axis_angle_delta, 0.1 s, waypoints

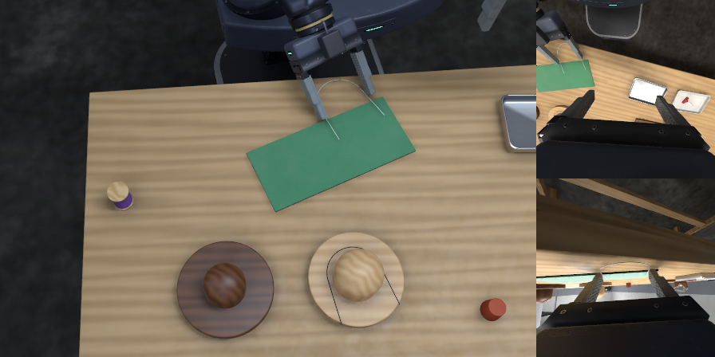R 387 -80 867, 78 23 -59, -29 96 0, 83. L 424 135 1076, 0 0 -100, 0 100 0, 110. Camera 835 -328 1716, -37 10 -92, 23 97 1

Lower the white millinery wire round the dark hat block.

right position: 0.0 -0.1 0.4; rotation: -0.03 0.01 1.00 0.2; gripper: 8.2
left position: 0.0 0.0 0.0; rotation: -0.06 -1.00 0.03 0.1
